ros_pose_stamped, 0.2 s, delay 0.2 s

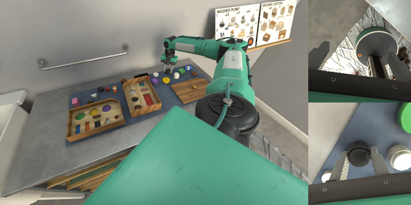R 505 -722 34, 0 0 -100, -96 -28 0, 40. L 447 306 345, 0 0 -100, 0 -100 0, 110. Base. Head -50 50. Camera 91 -70 567, 42 -48 -77, -76 -64 -1
right_pose: {position: {x: 0.5049, y: -0.7218, z: 0.0344}, orientation: {x: 0.801, y: -0.599, z: 0.000, w: 0.002}}
right_gripper: {position: 0.0404}
left_pose: {position: {x: 0.4469, y: 0.3063, z: 0.3448}, orientation: {x: -1.000, y: 0.000, z: -0.001, w: 0.001}}
left_gripper: {position: 0.1100}
base: {forward: 0.0000, left: 0.0000, turn_left: 0.000}
head: {pan: -0.870, tilt: 0.875}

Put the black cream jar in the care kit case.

right_pose: {position: {x: 0.5049, y: -0.7033, z: 0.0859}, orientation: {x: 0.801, y: -0.599, z: 0.000, w: 0.002}}
right_gripper: {position: 0.0293}
left_pose: {position: {x: 0.4470, y: 0.3063, z: 0.3448}, orientation: {x: -1.000, y: 0.000, z: -0.001, w: 0.000}}
base: {forward: -0.0002, left: 0.0000, turn_left: 0.000}
